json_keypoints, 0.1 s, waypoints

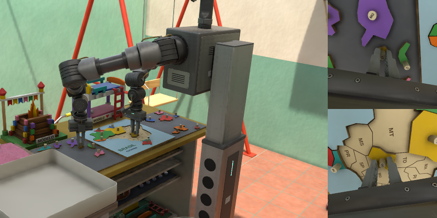R 388 61 39, 0 0 -100, 100 7 0, 21. L 462 371 35, 0 0 -100, -50 -86 0, 11. Base. Camera -889 1477 798, 58 -75 -31, -78 -63 7
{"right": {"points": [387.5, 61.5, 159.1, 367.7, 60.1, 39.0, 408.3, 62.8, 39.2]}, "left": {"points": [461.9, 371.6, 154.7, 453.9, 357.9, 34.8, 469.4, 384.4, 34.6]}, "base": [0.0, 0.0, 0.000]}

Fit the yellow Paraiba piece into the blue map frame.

{"right": {"points": [387.5, 61.0, 171.5, 367.8, 59.9, 51.4, 408.4, 62.6, 51.6]}, "left": {"points": [461.7, 371.4, 166.5, 456.4, 362.3, 46.6, 466.5, 379.6, 46.5]}, "base": [0.1, 0.0, 0.000]}
